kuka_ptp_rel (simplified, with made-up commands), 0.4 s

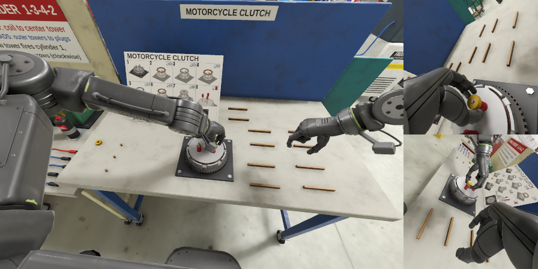R joints 110 79 -107 118 116 -59 -37, 425 -251 152, 0 0 -100, 34 94 0, 27, tips 13 12 105, 12 66 105, 5 37 62, -8 34 55, -18 33 50. L joints 106 31 -111 122 60 -51 66, 450 -1 101, 0 0 -100, -78 63 0, 28, tips 13 -19 104, 20 -60 105, 5 -60 105, -9 -34 55, -18 -32 50. Torso joints 691. Base. Camera 132 7 510, 66 7 -75, 10 -99 0

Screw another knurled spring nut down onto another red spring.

R: PTP_REL {A1 0.08, A2 -0.32, A3 0.04, A4 -0.03, A5 -0.07, A6 -0.01, A7 0.34}
R: GRIP(26.8)
L: PTP_REL {A1 -0.23, A2 1.29, A3 -0.18, A4 -3.51, A5 2.68, A6 2.28, A7 -5.26}
L: GRIP(27.9)
